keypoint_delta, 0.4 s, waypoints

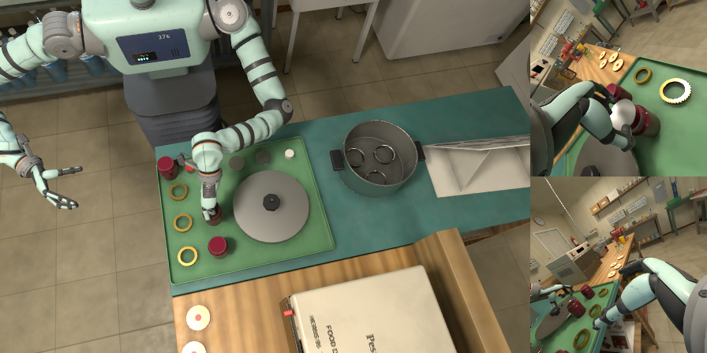R -477 894 345, 96 28 6, 6 0 -100, 81, tips 13 -10 103, 18 89 104, 3 90 105. L -129 982 319, 0 100 0, -6 0 100, 29, tips 13 -11 91, 13 -68 92, 5 -37 59. Base. Camera 1085, 3 92 39, 100 -3 0

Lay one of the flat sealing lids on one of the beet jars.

R500500500t500500500i500500500m500500500 L508512499486499499485500508t500498499i500503500m500501499 B500500500
